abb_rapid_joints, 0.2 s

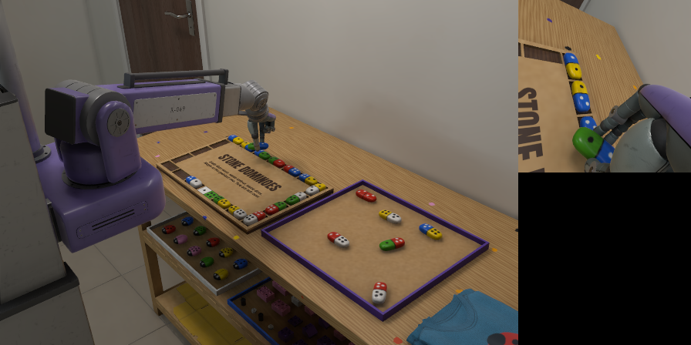R joints -15 74 54 25 -44 -44, 614 224 80, 1 -1 -100, 70 72 -1, 24, tips 15 26 122, 23 66 123, 6 65 123, -8 29 65, -17 31 57. Torso joints 688. Base. Camera -303 -1089 883, 50 72 -49, 80 -60 -6
MoveAbsJ [-15.3,74.2,54.2,25.1,-44.0,-44.3], vmax, fine, tool0;
g_MoveTo 24.1;
Set_thumb [15.3,26.5,121.9];
Set_index [23.3,65.9,123.3];
Set_middle [5.9,65.2,123.2];
Set_ring [-8.2,28.5,65.1];
Set_little [-17.0,31.1,56.8];
Set_torso [688.0];
Set_base [0.0,0.0,0.0];

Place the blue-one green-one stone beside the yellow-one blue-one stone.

MoveAbsJ [-20.2,74.5,91.2,31.6,-49.7,-57.2], vmax, fine, tool0;
g_MoveTo 9.1;
Set_thumb [16.3,38.0,118.3];
Set_index [22.6,60.1,121.9];
Set_middle [6.0,59.2,121.2];
Set_ring [-8.4,28.5,64.1];
Set_little [-16.6,31.1,57.5];
